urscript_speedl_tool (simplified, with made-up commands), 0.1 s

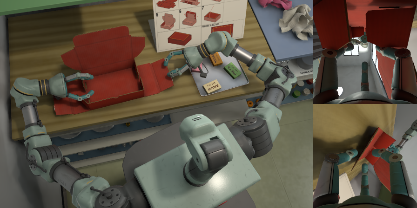R 102 1075 636, -79 56 -24, -54 -83 -16, 41, tips 0 -29 147, 24 14 147, -25 14 146. L -227 1026 542, 93 24 27, -36 48 80, 60, tips 0 37 146, 33 -20 147, -33 -19 147. Base. Camera 1116, 4 91 40, 100 -4 0

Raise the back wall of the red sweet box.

right: speedl(in_tool([0.000, 0.000, 0.000, 0.00, 0.00, 0.00]), a=5)
right: rq_move(180)
right: set_thumb([0.000, 0.000, 0.000])
right: set_index([0.000, 0.000, 0.000])
right: set_middle([0.000, 0.000, 0.000])
left: speedl(in_tool([0.000, 0.000, 0.000, 0.00, 0.00, 0.00]), a=5)
left: rq_move(123)
left: set_thumb([0.000, 0.000, 0.000])
left: set_index([0.000, 0.000, 0.000])
left: set_middle([0.000, 0.000, 0.000])
set_base([0.000, 0.000, 0.00])
